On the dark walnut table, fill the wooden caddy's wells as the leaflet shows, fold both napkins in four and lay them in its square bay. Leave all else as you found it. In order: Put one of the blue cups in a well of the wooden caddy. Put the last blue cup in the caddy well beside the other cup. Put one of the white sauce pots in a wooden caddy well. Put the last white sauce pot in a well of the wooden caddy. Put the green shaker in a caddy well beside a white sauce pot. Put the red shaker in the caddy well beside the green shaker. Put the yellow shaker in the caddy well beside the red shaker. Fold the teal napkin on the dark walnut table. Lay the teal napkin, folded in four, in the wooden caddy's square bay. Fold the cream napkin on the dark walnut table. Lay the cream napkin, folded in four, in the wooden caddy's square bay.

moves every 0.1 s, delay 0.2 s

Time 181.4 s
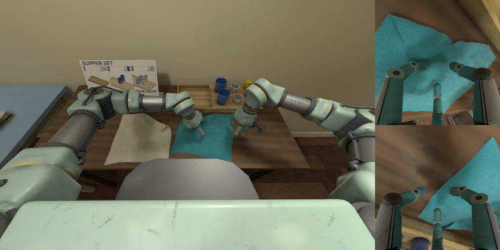C556 R562636335500600500400500502056t500464646i531518647m469518647e620574296 L513644342533593514545471585055t500536646i530483646m469482647e426577319 E500555

R496499497500496500500
R491499493500492500500
R486500489500486500500 Li506497502
R482501485500482500500
R480501483500479500500
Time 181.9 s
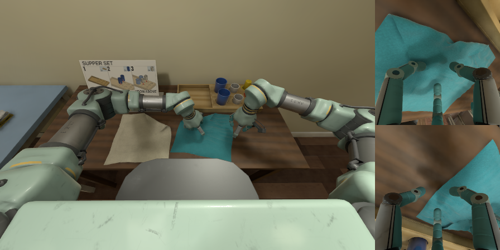C556 R560636334500600500400500497056t500464646i531518647m469518647e619574297 L513644342533593514545471585056t500536646i531482646m469482647e426577319 E500555

R478501482500477500500
R478501482500477500500
R478502482500477500500
R478501482500477500500
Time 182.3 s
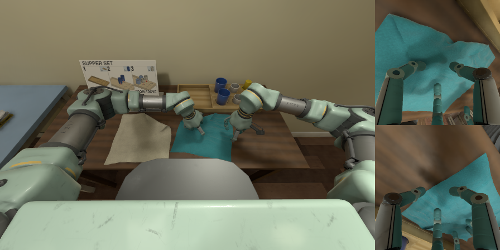C556 R554637329500600500404500473056t500464646i531518647m469518647e617574299 L513644342533593514545471585056t500536646i531482647m469482647e426577319 E500555

R477501482500476500500
R478501482500476500500
R478502482500477500500
R478502482500477500500 Li506496501
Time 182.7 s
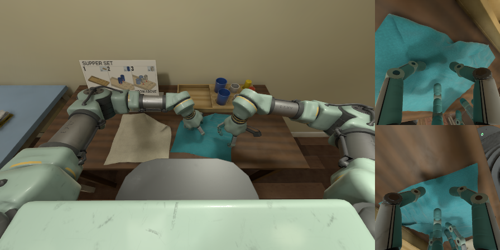C556 R547638323500600500414500449056t500464646i531518647m469518647e613575302 L513644342533593514545471585056t500536646i531482647m469482647e426577319 E500555

R476503483500477500500
R473504485500477500500
R470507488499478500500
R467510492499480500500
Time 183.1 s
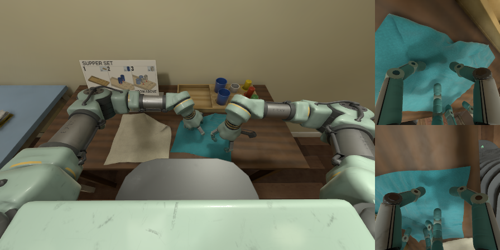C556 R540639318500600500431500428056t500464646i531518647m469518647e608576307 L513644342533593514545471585056t500536646i531482646m469482647e426577319 E500555

R470513496500484500500
R477516498500488500500
R485515499
R492513499500496500500 Li506496502
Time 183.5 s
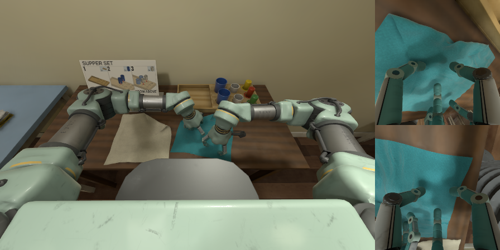C556 R530643315500600500448500415056t500464646i531518647m469518647e599578312 L513644342533593514545471585056t500536646i531482646m469482647e426577319 E500555

R497508498
R499504499
hold
L499501498i506497502
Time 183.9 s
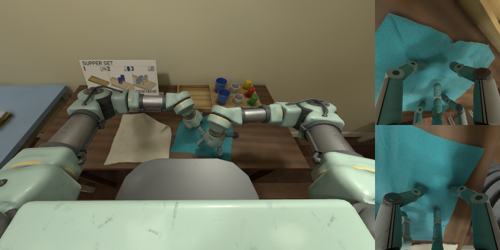C556 R528647315500600499452500412056t500464646i531518647m469518647e597580312 L513644342533593514545471585056t500536646i531482647m469482647e426577319 E500555

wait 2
R500500499 Li506496501
Rm499500500
R501500496 L500501495
R503501491500498500500 L500501489
R505500486500496500500 L500501482
R507500482500494500500 L501501478
